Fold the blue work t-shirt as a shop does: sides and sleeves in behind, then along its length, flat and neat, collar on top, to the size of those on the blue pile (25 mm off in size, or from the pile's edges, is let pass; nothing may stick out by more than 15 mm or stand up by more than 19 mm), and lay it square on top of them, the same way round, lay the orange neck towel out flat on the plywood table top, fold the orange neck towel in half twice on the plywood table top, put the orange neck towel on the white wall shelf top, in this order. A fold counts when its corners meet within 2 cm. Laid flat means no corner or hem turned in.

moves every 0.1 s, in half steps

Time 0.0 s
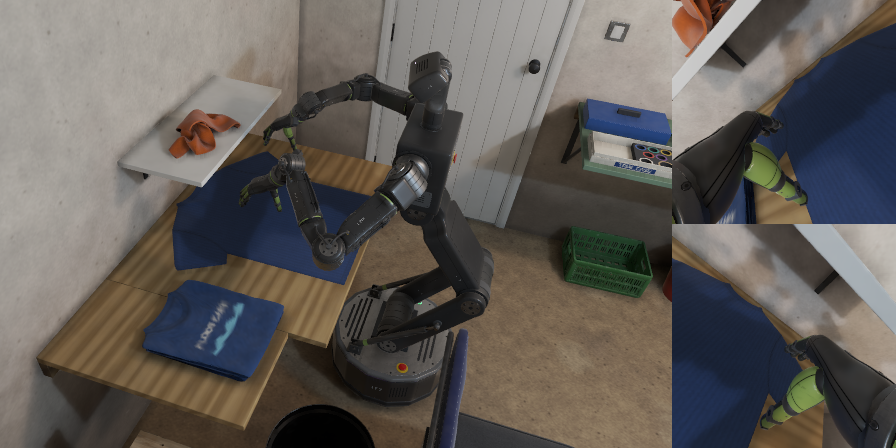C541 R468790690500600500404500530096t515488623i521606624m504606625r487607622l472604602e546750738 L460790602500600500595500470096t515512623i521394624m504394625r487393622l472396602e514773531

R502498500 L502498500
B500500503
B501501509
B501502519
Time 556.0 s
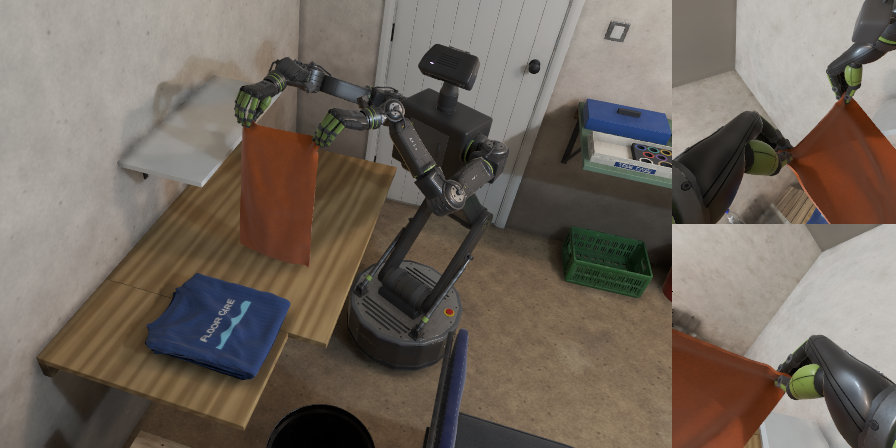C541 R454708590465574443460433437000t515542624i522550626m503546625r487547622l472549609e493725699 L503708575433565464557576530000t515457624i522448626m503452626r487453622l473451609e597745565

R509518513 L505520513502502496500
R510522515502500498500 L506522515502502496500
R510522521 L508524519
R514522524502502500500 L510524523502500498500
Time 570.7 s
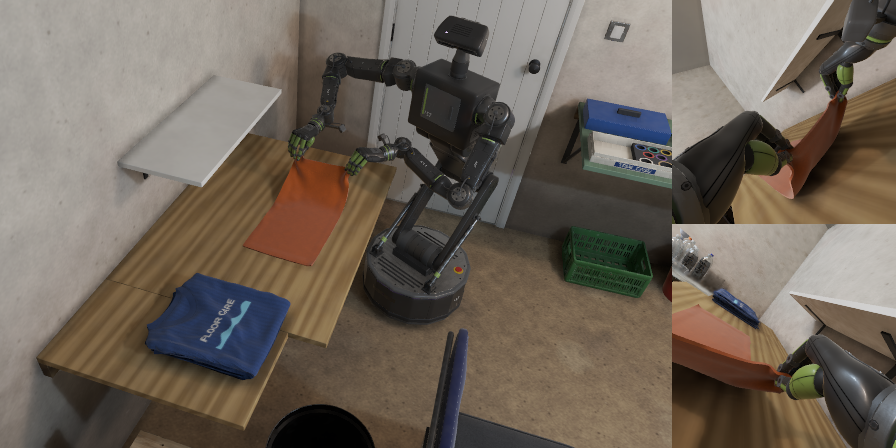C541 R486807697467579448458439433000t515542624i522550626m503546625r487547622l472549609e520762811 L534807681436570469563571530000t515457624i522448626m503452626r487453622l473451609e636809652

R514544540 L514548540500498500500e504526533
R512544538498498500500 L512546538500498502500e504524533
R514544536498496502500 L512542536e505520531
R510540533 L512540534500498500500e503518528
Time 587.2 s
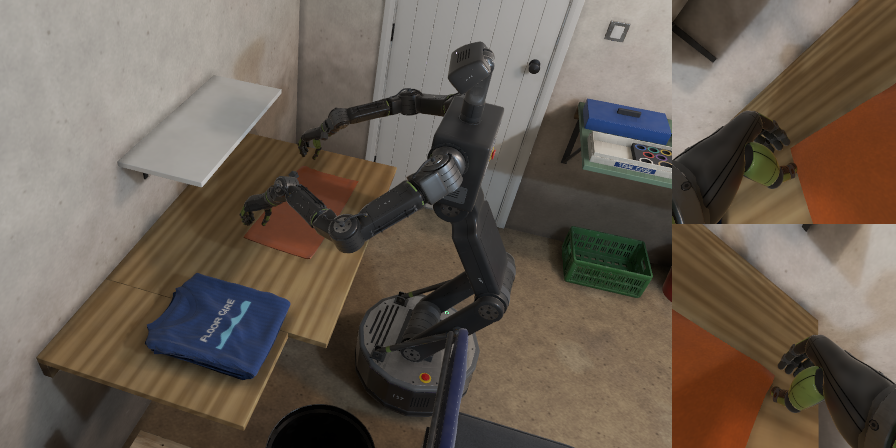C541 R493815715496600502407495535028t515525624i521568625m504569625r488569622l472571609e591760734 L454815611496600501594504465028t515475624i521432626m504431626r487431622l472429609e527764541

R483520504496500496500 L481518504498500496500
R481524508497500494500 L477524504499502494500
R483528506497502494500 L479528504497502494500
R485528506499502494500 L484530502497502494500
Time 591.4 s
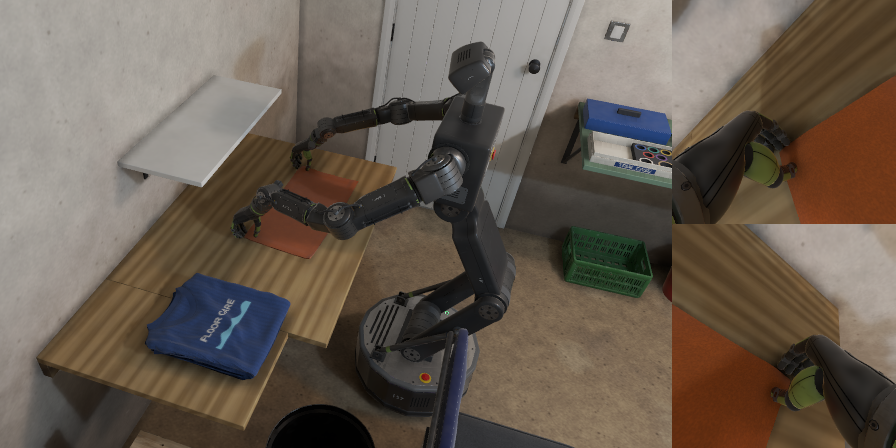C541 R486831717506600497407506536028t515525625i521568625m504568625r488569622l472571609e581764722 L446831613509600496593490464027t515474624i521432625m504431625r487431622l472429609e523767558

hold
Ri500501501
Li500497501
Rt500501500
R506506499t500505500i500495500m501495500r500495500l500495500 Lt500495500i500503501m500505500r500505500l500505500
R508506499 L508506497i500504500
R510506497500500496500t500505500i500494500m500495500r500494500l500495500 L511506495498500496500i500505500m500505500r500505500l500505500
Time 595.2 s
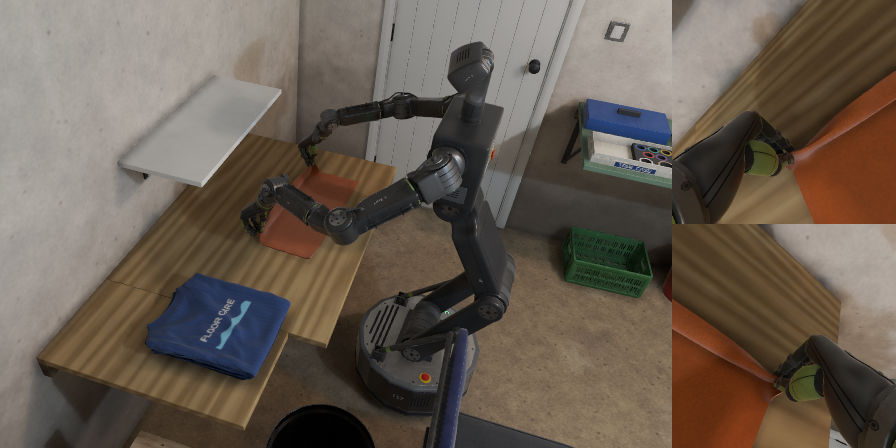C541 R495823714516599494408517536000t516538625i522552626m505550626r488547621l472549609e585761728 L455822609515599493592483464000t515460625i522446627m503450625r487453622l472451610e524764550

R523464492502500504500 L523466490
R527462493502500504500 L525464489502500504500
R527464491501500506500 L527464489501500506500
R529470489503500508500 L529468489503500508500
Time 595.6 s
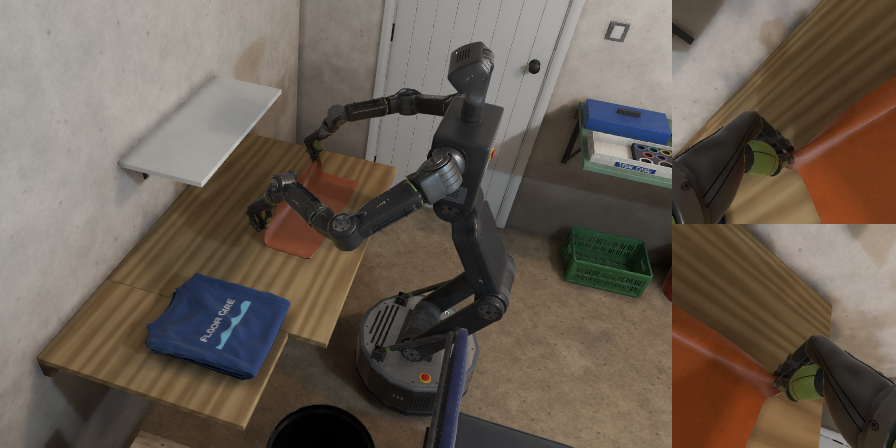C541 R500815712511599496407512536000t516538625i522552626m505550626r488547621l472549609e590760733 L460815607511599495592488464000t515460625i522446627m503450625r487453622l472451610e526763542

R531474489503500510500 L531472489505500509500
R536474488505500513500e530492523 L534474486505500511500
R536476486505500513500 L536476486505500513500
R536482486505500513500 L538482486506500515500
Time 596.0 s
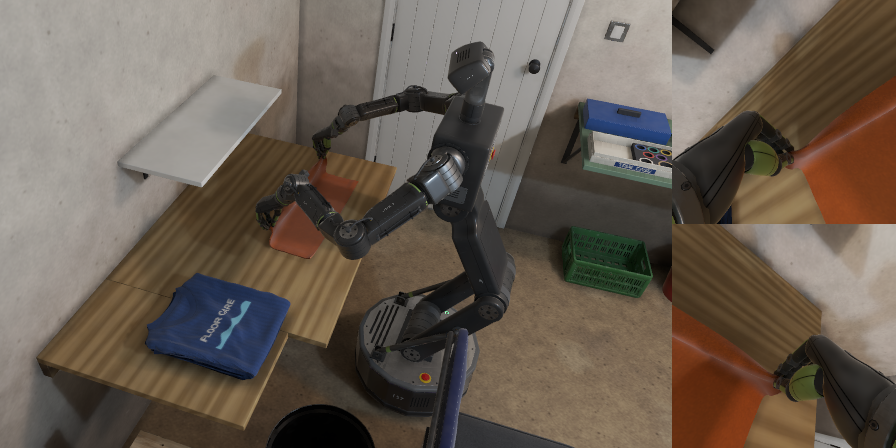C541 R507810709502600499407502536000t516539625i522552626m505550626r488547621l472549609e597758738 L467810604502600499593498464000t515460625i522446627m503450625r487453622l472451610e531761532

R536490488506500515500 L536488488506500515500
R531494489506500515500 L531494489504500515500
R529498491505500513500 L529498489504500515500
R527500491505500513500 L529500489507502513500
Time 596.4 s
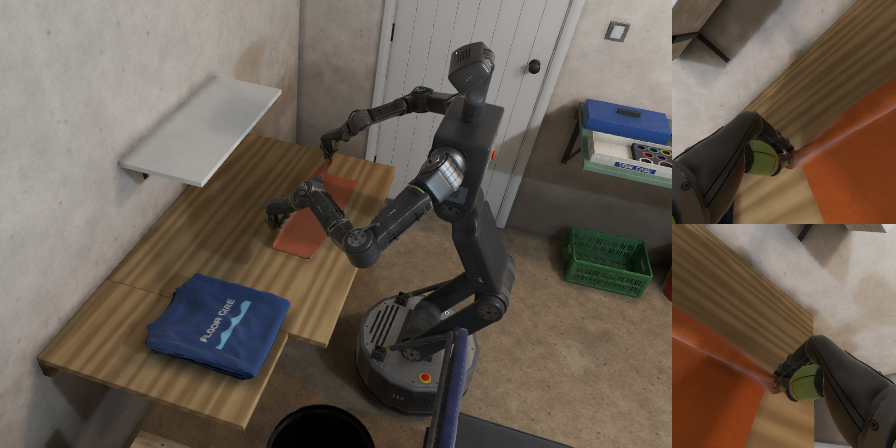C541 R513810707491600503407490536000t516539625i522552626m505550626r488547621l472549609e604760740 L473810602491600503593510464000t515460625i522446627m503450625r487453622l472451610e536761524

R527502489506500515500 L527500489507502513500e521492472
R527500491506500515500 L527500491504500515500e519492476
R525502491504500515500 L527500491504500515500
R525502493504500515500 L527502491507500513500
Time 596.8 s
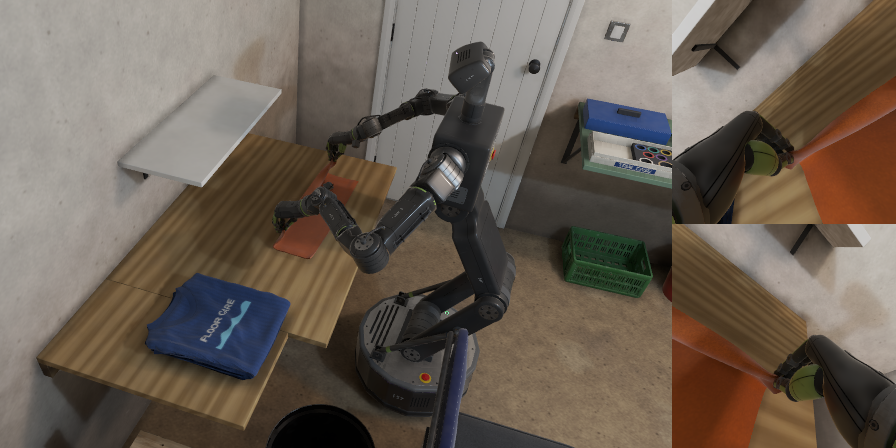C541 R518810705480598508409479536000t516539625i522552626m505551626r488547621l472549609e610763742 L478810600480598507591521464000t515460625i522446627m503450625r487453622l472451610e541760518

R525502491507500513500 L525502491507500513500
R525504491507500513500 L523502490504500515500
R523506490504500515500 L523504490504500515500
R521506492504500515500 L523508492504500515500
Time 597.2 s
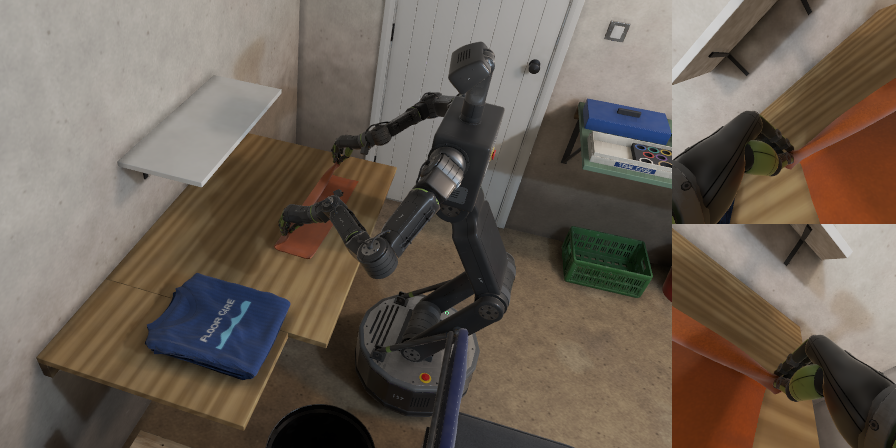C541 R522811703470595512412468535000t516539625i522552626m505551627r488547621l472549609e615766742 L483811598470595511588532465000t515460625i522446627m503450625r487453622l472451610e546760514

R521510492506500515500 L523510492506500515500
R523512492506500515500 L523512492506500515500
R523514492506500515500 L523514490504500515500
R521514492504498515500 L521514492504500515500
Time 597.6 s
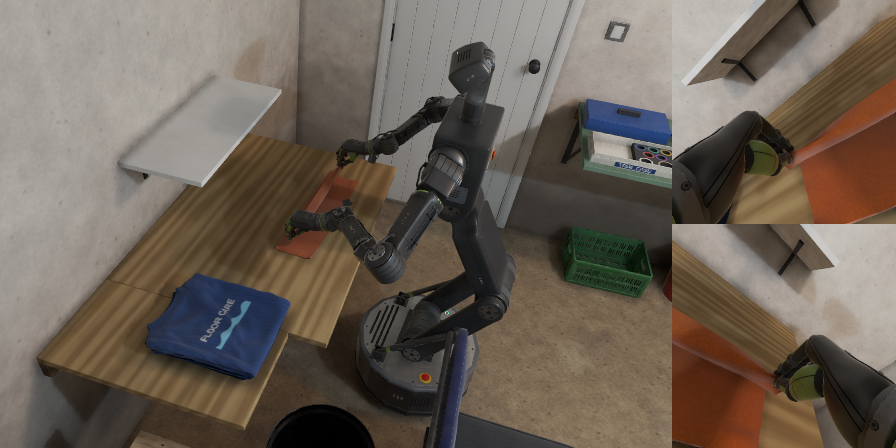C541 R526814701460590516416457533000t516539625i522552626m505551627r488547621l472549609e620769741 L487814596460590515584543467000t515459625i522446627m503450625r487453622l472451610e551761511

R521516492504498515500 L521516492505500513500
R521516492506500515500e515514494 L523516492507500513500
R521516492507500513500 L523516492504500515500
R519516494505500513500 L521516492505500513500
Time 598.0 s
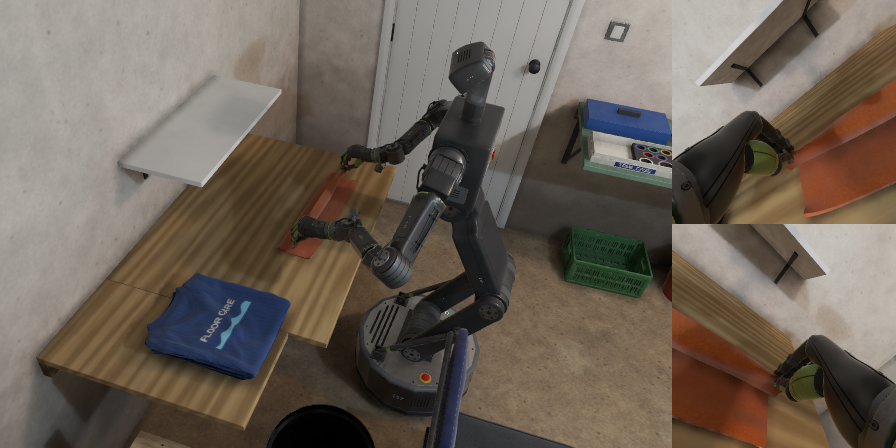C541 R530818700451585519421448531000t516539625i522552626m505551627r488547621l472549609e624772740 L491818595451585518579552469000t515459625i522446627m503450625r487453622l472451610e556764509

R519516494503500512500 L517514494505500511500
R517514494503500510500 L517514494505500511500
R515512494505500509500 L517512494503500510500
R515512494505500509500 L515512494503500508500
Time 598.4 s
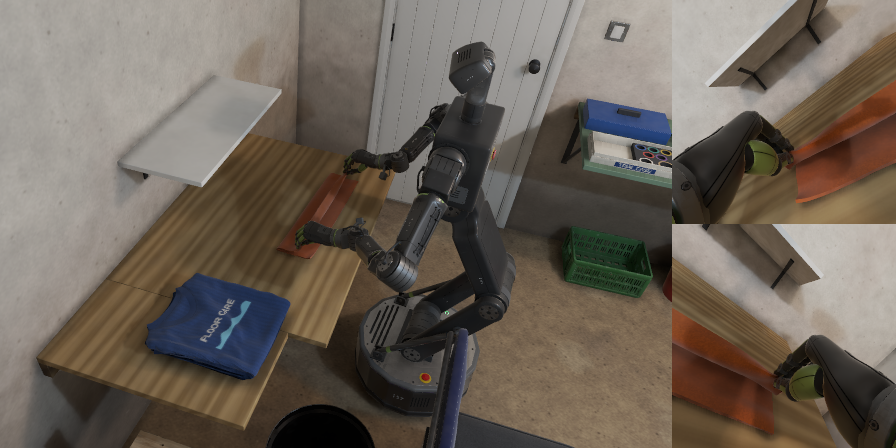C541 R533821699445581522425441529000t516539625i522552626m505551627r488547621l472549609e627776738 L493821593445581521575559470000t515459625i522446627m503450625r487453622l472451610e560766508

R513512495503500508500m501484491 L513512495503500508500
R512510497501500506500 L512510497501500506500
R510508497501500506500 L512508497502500504500
R508506499502500504500t506546472i496470484 L508506497502500504500
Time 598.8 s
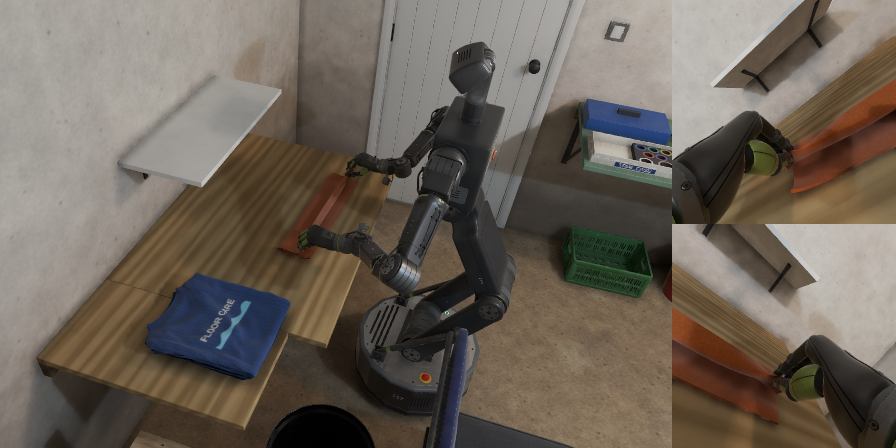C541 R535823698441578523428437528000t516539625i522552626m503549626r488547621l472549609e629778736 L495823593442578523573563471000t515459625i522446627m503450625r487453622l472451610e562768508

R506504499502500504500 L506504499502500504500
hold
hold
hold
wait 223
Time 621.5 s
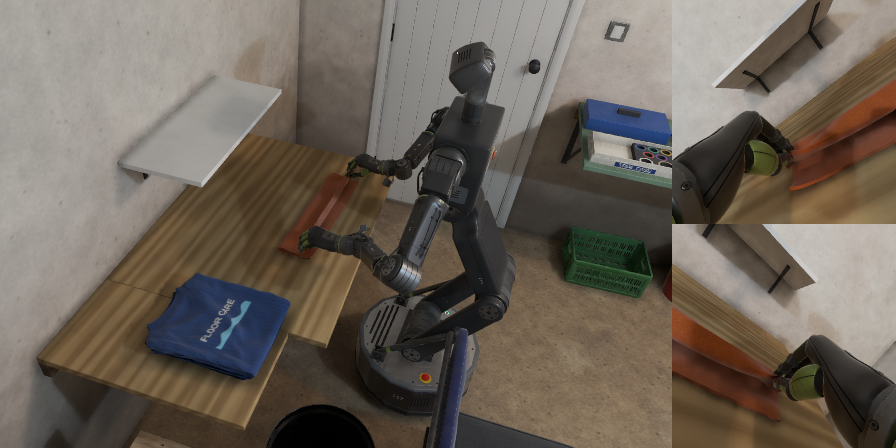C541 R535824698440577523429436528000t516539625i522553626m503549626r488547621l472549609e629778736 L496823593441577523572564472000t515459625i522446627m503450625r487453622l472451610e563769509

R504500500502500502500 L504500498500500502500
R506502499501500506500 L506502499501500506500
R510506497503500508500 L508506497503500510500
R510508497505500511500 L513510495505500511500
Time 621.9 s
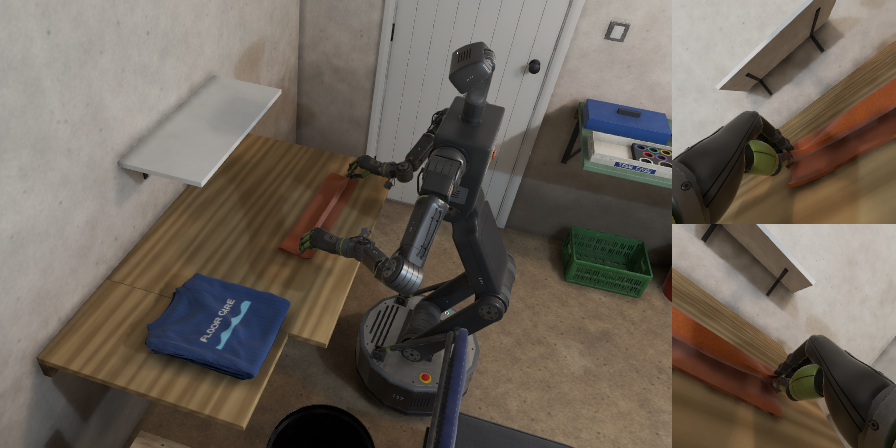C541 R536825697437574525431432527000t516539625i522553626m503549626r488547621l472549609e630779735 L497824592437574524568568473000t515459625i522446627m503450625r487453622l472451610e564770509

R510508497505500513500 L512510497505500513500
R512510497505500513500 L512510497505500513500
R512510497505500513500 L512510497505500513500
R510510497505500511500 L511510495505500513500
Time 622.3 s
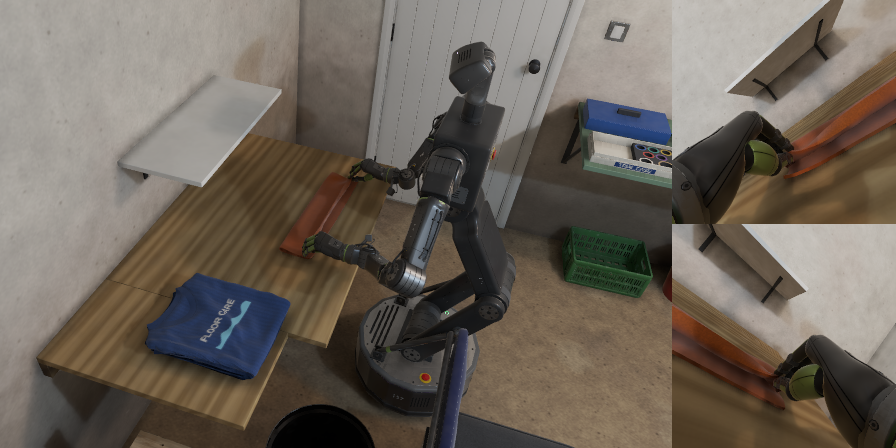C541 R538827697431567527438425524000t516539625i522553626m503549626r488547621l472549609e631782733 L499827591430567527562575475000t515459625i522446627m503450625r487453622l472451610e567774510

R508508497503500508500 L510508497505502511500
R506506499501500508500 L508506499503502506500
R504502498 L504504498
hold
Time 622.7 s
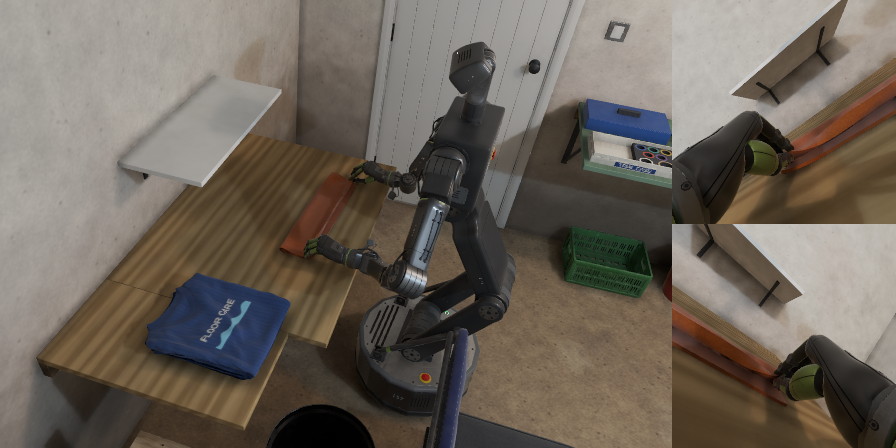C541 R539828696428563528441422523000t516539625i522553626m503549626r488547621l472549609e632784732 L500828591428563529559578476000t515459624i522446627m503450625r487453622l472451610e568775511

R502498500
L502498500
hold
hold
hold
R502500502
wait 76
R500496502t506545473i496471485m502487492r500501501 L500496500t507456473i496529485m502513493
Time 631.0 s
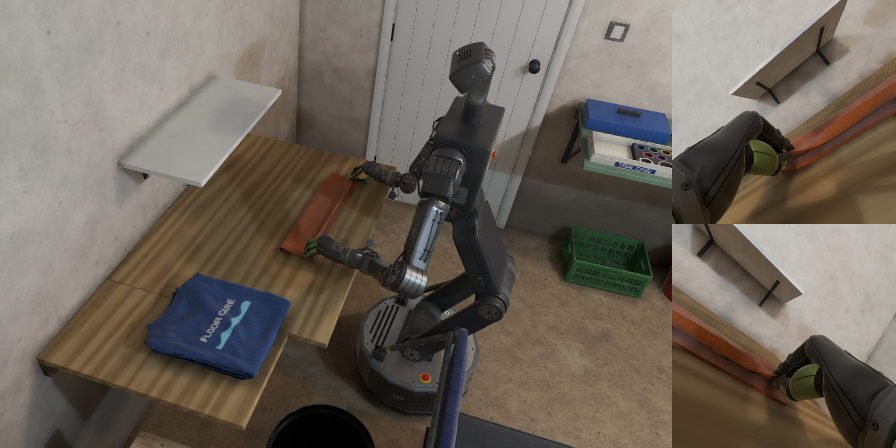C541 R539828697428563528441423523000t516539625i522553626m503549626r488547621l472549609e632784732 L500828591428563529559577476000t515459624i522446627m503450625r487453622l472451610e568775511

R498494502t503530484i498483492m502497495r499508501l498506501 L498494502t504471484i497517492m502504496r500493501l499494501
R498492502t500502497i499504499m500513500r499517501l498515501 L496494502t501500497i499497498m500488499r500484501l498484501
R498494502t499483500i500517500m500518500r500519500l501519501 L496494502t500519500i500484499m499481500r499474501l500478500
R500494502t499479500i503519499m500521500r500519500l501516500 L500492500t500523501i503481499m500483500r500481500
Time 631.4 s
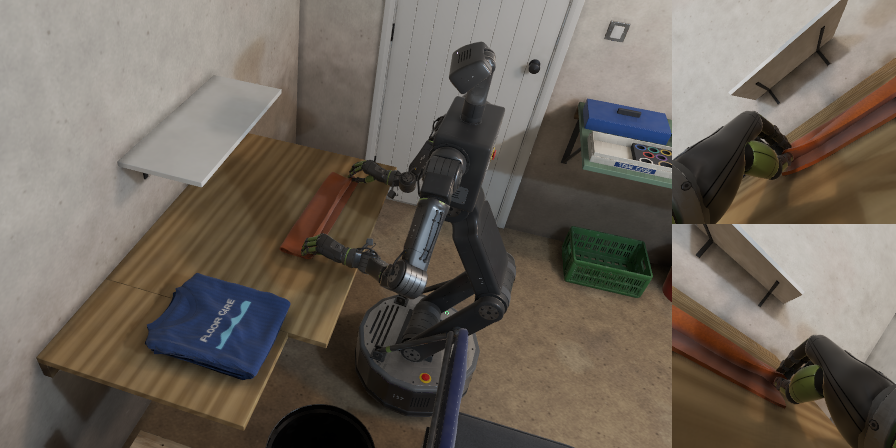C541 R538827697428563528441423523006t516538623i520559626m504559626r487561622l470563610e632783732 L499827591428563528559577476006t516461623i520440626m504440625r487438623l471437611e568775511

R502494500t499478500i502517498m500515499r501512499l501509499 L502492500t499522502i502485499m500486501r501489499
R506494499t500492500i500506499m500507499l501507499 L506492499t500508500i501495499m500494500l501495499
R510494497m500501500 L510494497t500502500i500501500
R513494495t500502501i499498501 L515494496i499502500
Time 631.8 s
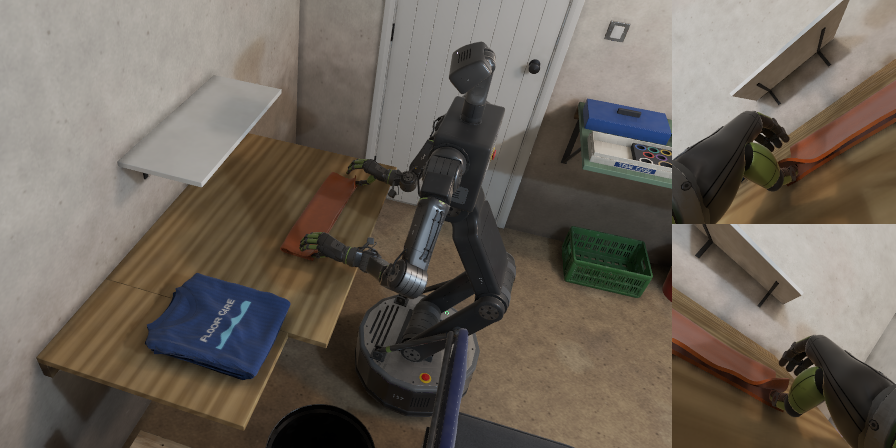C541 R539826697428563528441423523039t515520624i521574625m504573625r488573621l472574609e633783732 L500826591428563528559577476037t515479624i522426625m504427625r488427622l472426609e568774510

R517494494e502496504 L517494494m500501500
R519492494i500499500 L519492494t500499500i500501500
R521490494 L521490492t500499500
R523488490 L523486492
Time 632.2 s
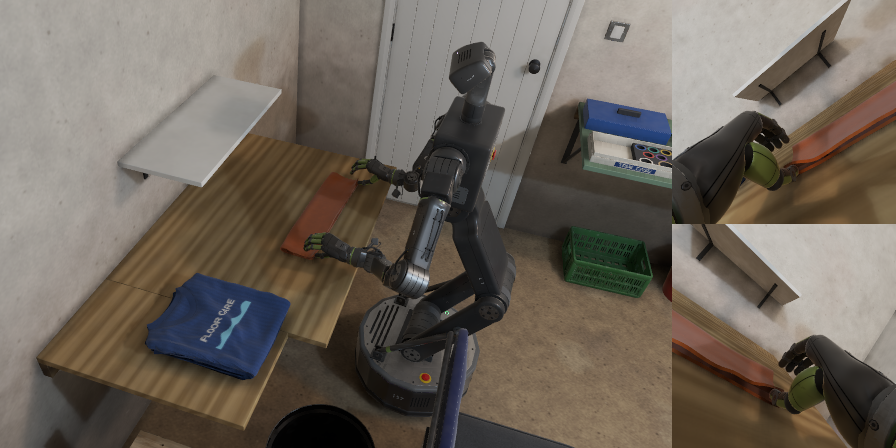C541 R543825695428563528441423523036t515521625i521572626m504572625r488573621l473575609e634782733 L504825589428563528559577476036t515479624i521428625m504428625r488427622l472425609e569772508

R523482490 L523482492
R519476492 L519476494
R517476494 L517476494
R510484499 L510484497
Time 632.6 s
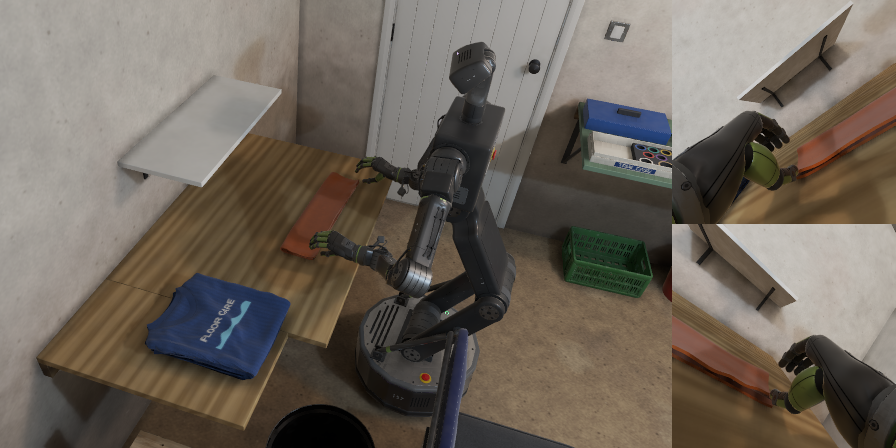C541 R547820693428563528441423523036t515521625i521572625m504572625r488573621l473575609e636781734 L508820588428563528559577476036t515479624i521428625m504428625r488427622l472425609e570768505

R504494500
L500498500
hold
hold
hold
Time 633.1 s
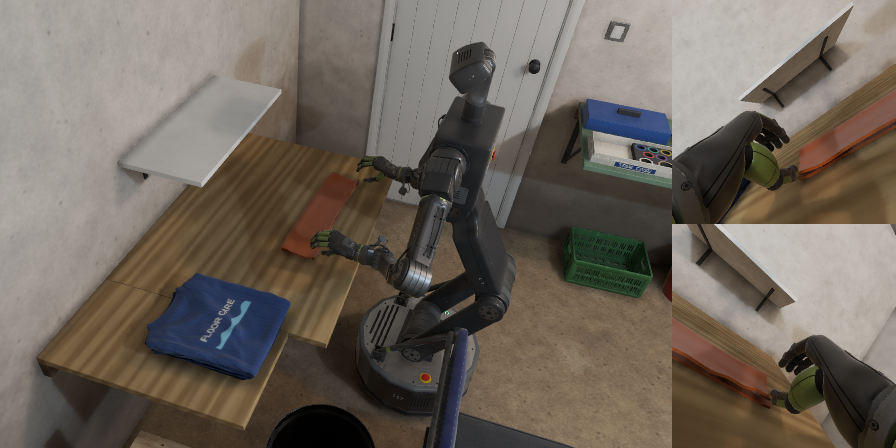C541 R548820693428563528441423523036t515521625i521572625m504572625r488573621l473575609e637781734 L508820587428563528559577476036t515479624i521428625m504428625r488427622l472425609e570767505

R498492500500498498500t500501500i500499500m500499500r500499500l500499500 L500496504
R494486499500498496500 L495494506498502498500
R490482501499498494500 L493490507
R486480500497496492500 L491488509498502496500
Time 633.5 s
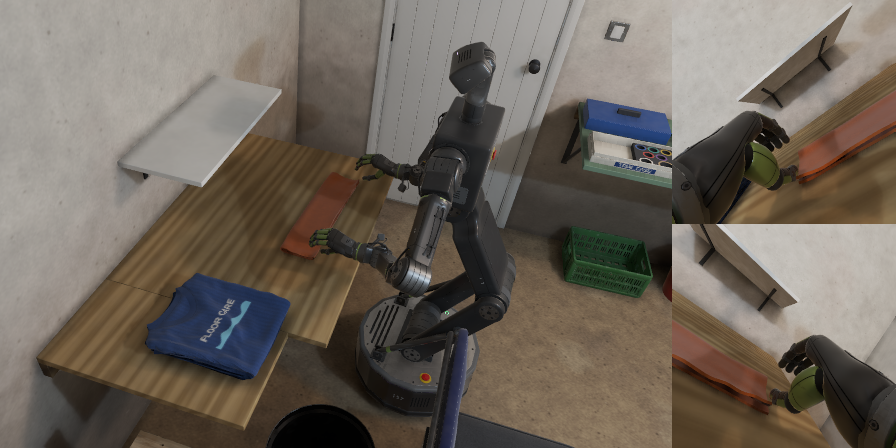C541 R546817693430566527438425523034t515522625i521571625m504572625r488572621l473574609e636779735 L507819589429564529560576475036t515479624i521428625m504428625r488427622l472425609e569767505

R482474500497494490500 L489488511497504494500
R478470500497494490500 L487486513497504494500
R474468497495494487500 L484484514495506491500
R472468497496492485500e476476515 L484482514495506491500
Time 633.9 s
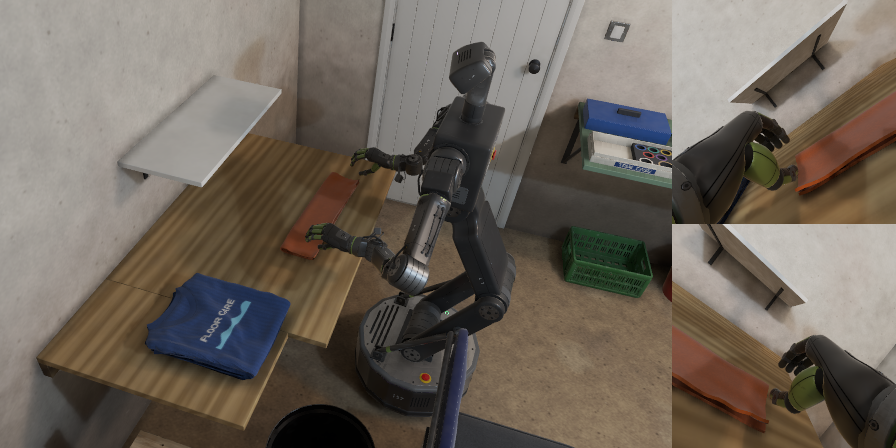C541 R541811692435573521431431522034t515522625i521571625m504572625r488572621l473574609e634776738 L504816591434569529563572470036t515479624i521428625m504428625r488427622l472425609e566765505

R468470497496492485500e472474515 L482482514495506491500
R466474494496492485500 L484482516495506491500
R465478492496492485500 L484482516495506491500
R465484492496490485500 L484482516497506492500
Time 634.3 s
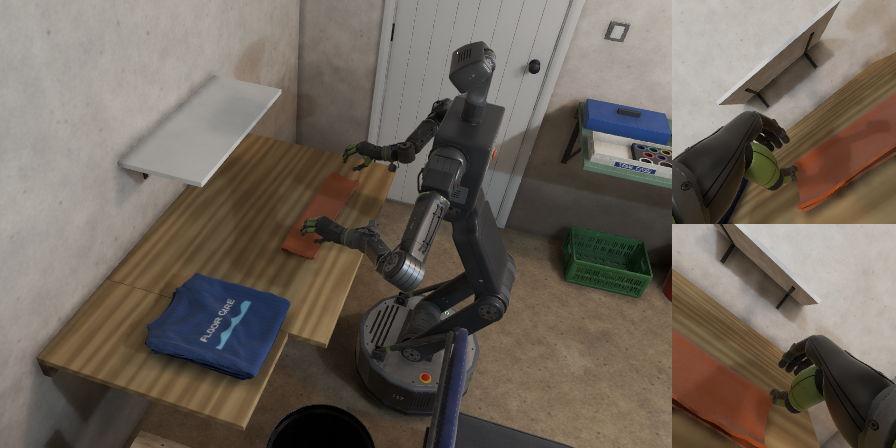C541 R534807691442580515422440519034t515522625i521571625m504572625r488572621l473574609e628771740 L501813595440575529566566465036t515479624i521428625m504428625r488427622l472425609e563762505

R462490494496488483500 L482480516497506492500
R460494494498486480500 L482480516495506491500
R459494491499484476500 L484482516495506491500
R457496489499482474500 L484482516495506491500
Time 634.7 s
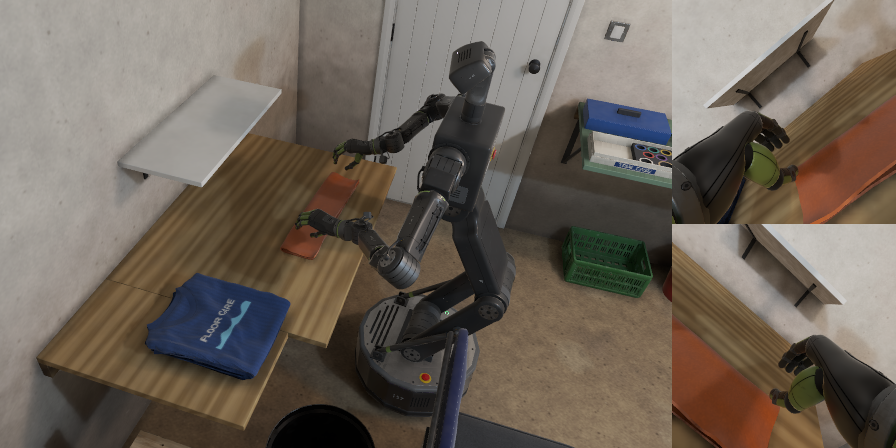C541 R525806689455589508412454510034t515522625i521571625m504572625r488572621l473574609e620767742 L497809599447580529569561460036t515479624i521428625m504428625r488427622l472425609e560760505

R455498489501482472500 L484480516495506491500
R453498487501482472500e436464499 L484480516495506491500
R449500484499482472500e430460494 L484482516495506491500
R449500484499482474500 L484482516495506491500
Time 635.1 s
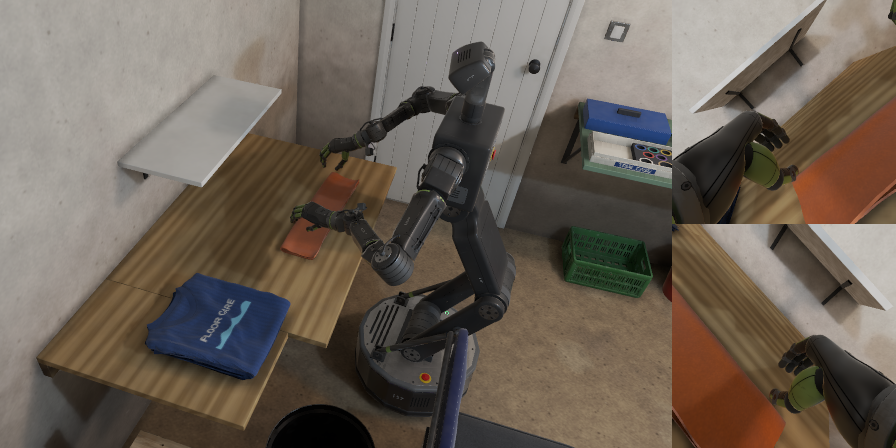C541 R514807685473596503404473497034t515522625i521571625m504572625r488572621l473574609e606760741 L493806602454584528570554454036t515479624i521428625m504428625r488427622l472425609e556758507

R447502484499482474500 L484480516497508492500
R448504482499482474500 L486480517497506492500
R452504483501482476500 L486482515495506491500
R455504485500484478500 L489484513497506494500
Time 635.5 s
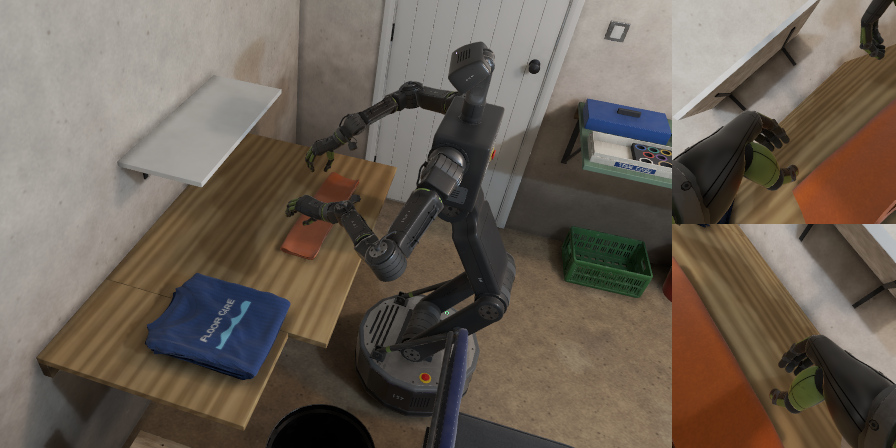C541 R504808682492600502402492483034t515522625i521571625m504572625r488572621l473574609e592753736 L490803605461588527571548449036t515479624i521428625m504428625r488427622l472425609e551756508

R461504486500488482500 L491486511496504496500
R467504488500490486500 L493488509496502496500
R477504491499492490500 L495490510498502496500
R483502494499494492500 L497492508
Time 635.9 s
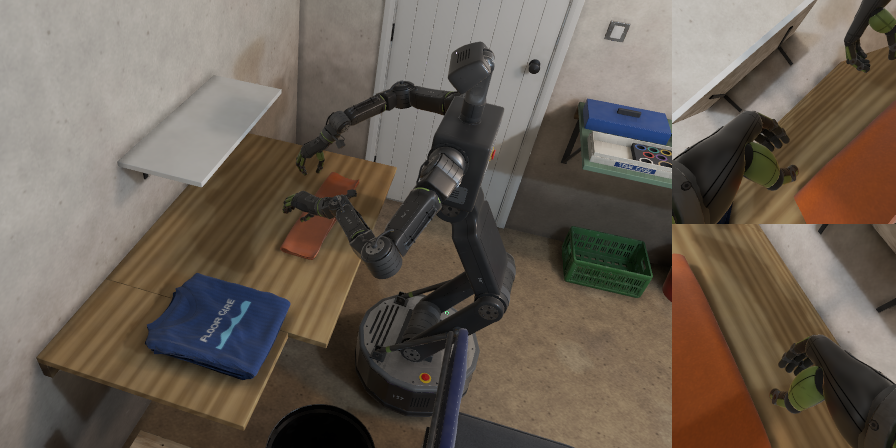C541 R497809679502600501403502476034t515522625i521571625m504572625r488572621l473574609e582750730 L488801607464589527572545447036t515479624i521428625m504428625r488427622l472425609e549755510

R492500497 L502494504500502498500
hold
R504498500500500500500
hold
hold
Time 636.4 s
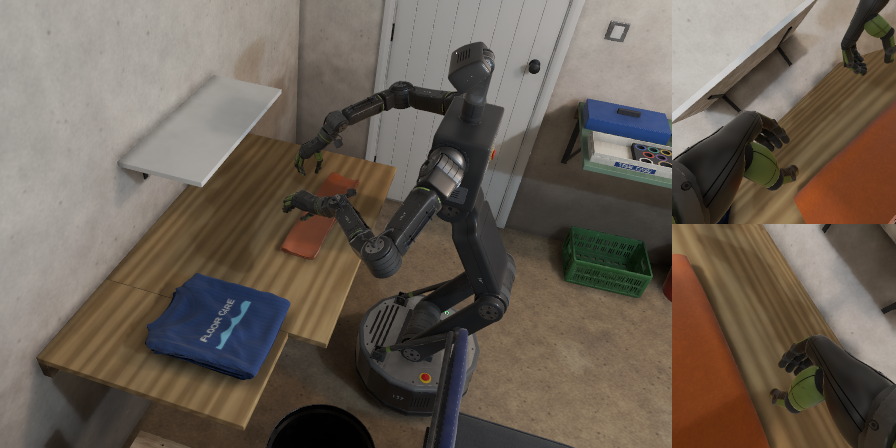C541 R496809679504600501403504475034t515522625i521571625m504572625r488572621l473574609e581750729 L488801607465590527572544446036t515479624i521428625m504428625r488427622l472425609e548755510

hold
B500498505
B500494515
R502498502 B500490526
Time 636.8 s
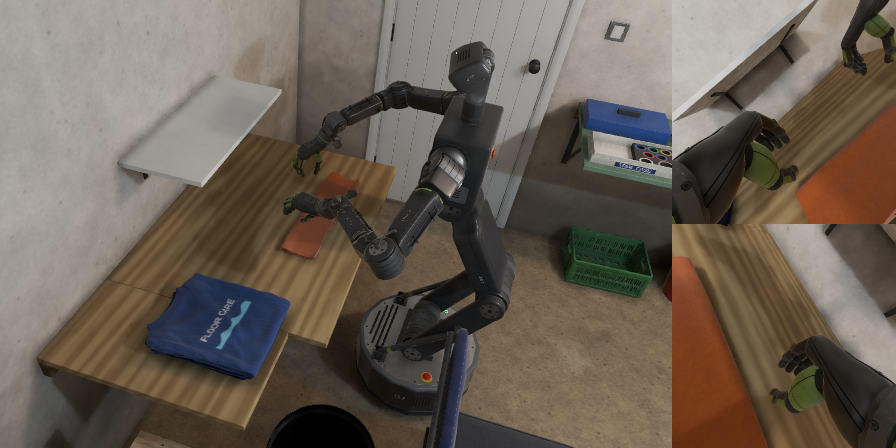C541 R495809676504600501404504473034t515522625i521571625m504572625r488572621l473574609e579750729 L489801605464590526573544448036t515479624i521428625m504428625r488427622l472425609e551755510

L504496504 B500486535
B500482544
B501479553
B501476561
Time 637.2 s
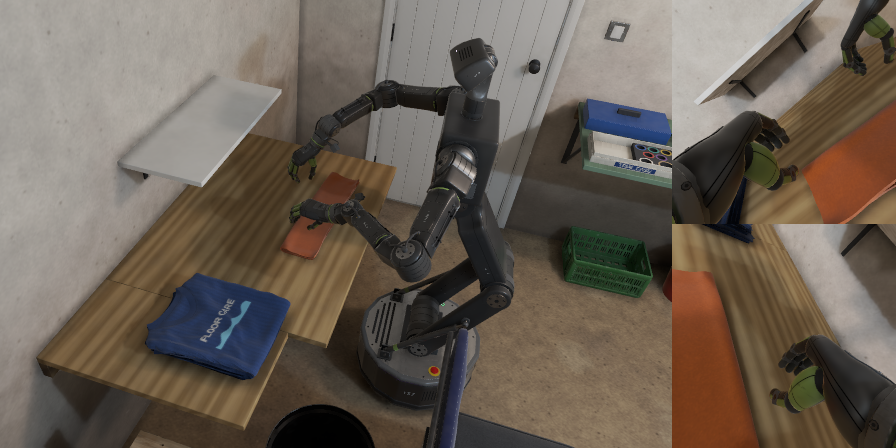C541 R490809666503600502409504459034t515522625i521571625m504572625r488572621l473574609e567750729 L495801594461590520580544459036t515479624i521428625m504428625r488427622l472425609e568755508

B501474567
B501471573
B502470576
B502469579
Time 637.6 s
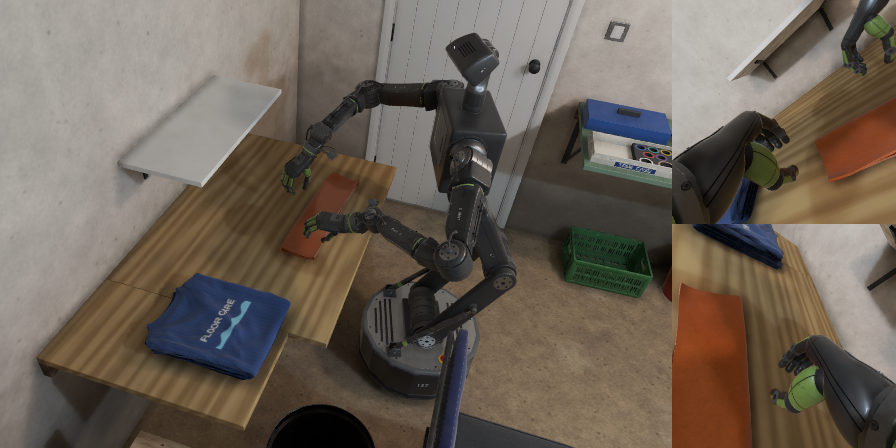C541 R487809647503600502420504440034t515522625i521571625m504572625r488572621l473574609e548750727 L507801579457590511587544478036t515479624i521428625m504428625r488427622l472425609e596755511

B502468580
B502468580
B502469578
B501471575
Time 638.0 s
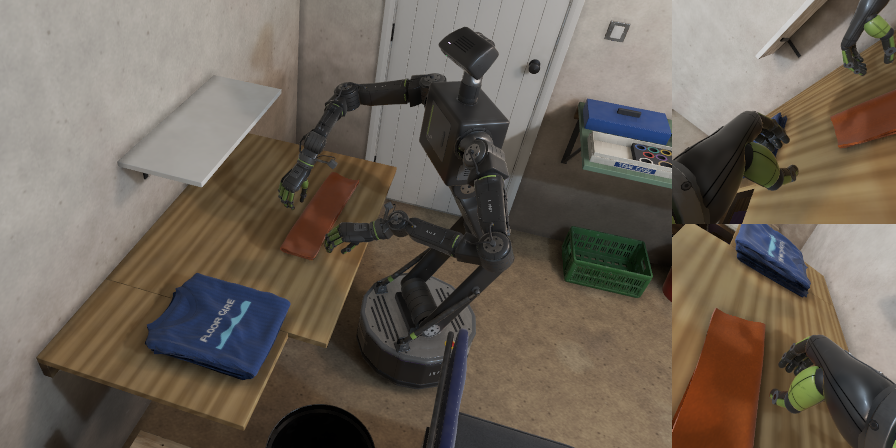C541 R487809628502600503436504423034t515522625i521571625m504572625r488572621l473574609e528750719 L524801566456590501590544499036t515479624i521428625m504428625r488427622l472425609e626755521

B501473571
B501475565
B501477558
B501480550
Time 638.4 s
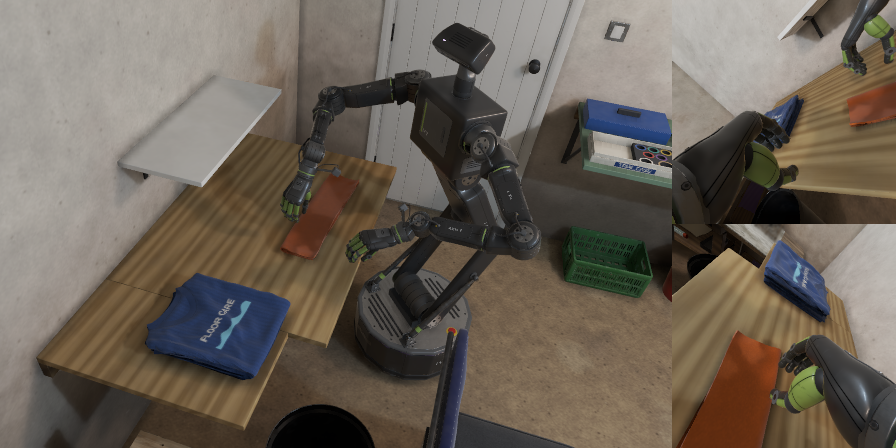C541 R491809612502600503452504412034t515522625i521571625m504572625r488572621l473574609e514750709 L539801558456590492588544516036t515479624i521428625m504428625r488427622l472425609e649755534

B500484541
B500487531
B500491521
B500496511
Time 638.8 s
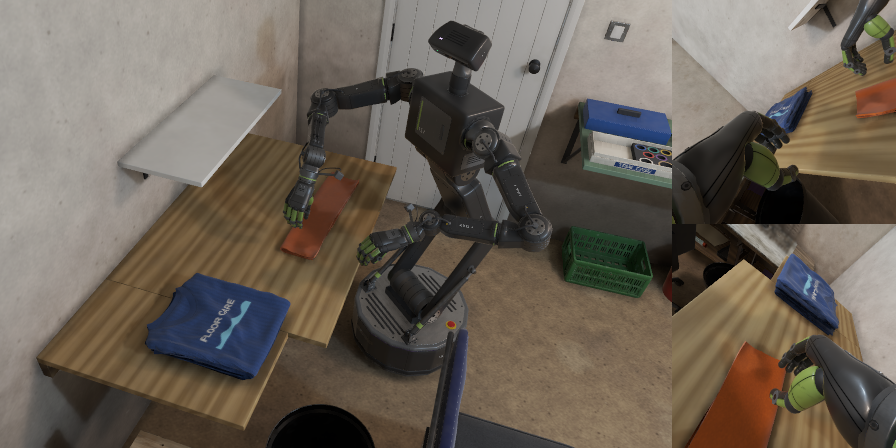C541 R494809606501600503460504408034t515522625i521571625m504572625r488572621l473574609e507750703 L546801556457590489587544524036t515479624i521428625m504428625r488427622l472425609e659755543

hold
hold
hold
hold
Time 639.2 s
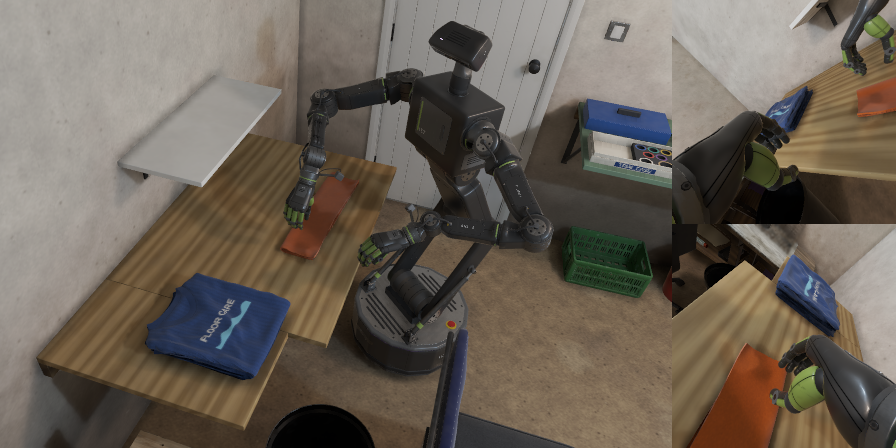C541 R494809605501600504460504408034t515522625i521571625m504572625r488572621l473574609e507750703 L546801555457590489586544524036t515479624i521428625m504428625r488427622l472425609e660755543

hold
R500504496500498500500
R500510486502498498500
R501518476504496498500
